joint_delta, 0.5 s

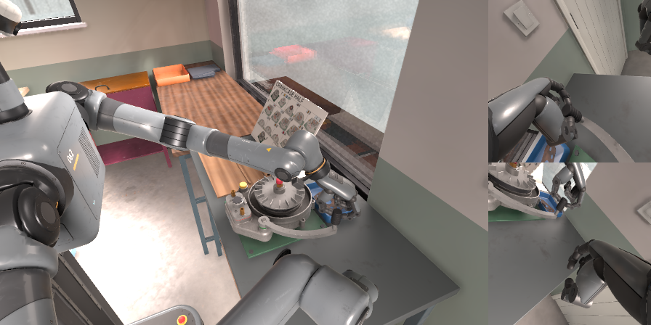R joints 5 69 -12 109 68 -54 -2, 553 -379 132, -1 -2 -100, 91 42 -1, 7, tips 17 30 107, 25 63 109, 6 44 75, -13 41 66. L joints 68 -1 -52 49 41 -55 23, 682 -178 153, 0 -3 -100, -80 60 -2, 8, tips 17 -29 107, 25 -62 109, 6 -44 65, -13 -41 59. Torso joints 761. Base. Camera 312 -575 702, 24 78 -58, 93 -35 -8

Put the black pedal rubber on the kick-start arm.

R501500500500501499500501t500500500i500500500m500500500r500500499 L502500477487514520504492t501498499i500504498m500500501r500500500 B500500500
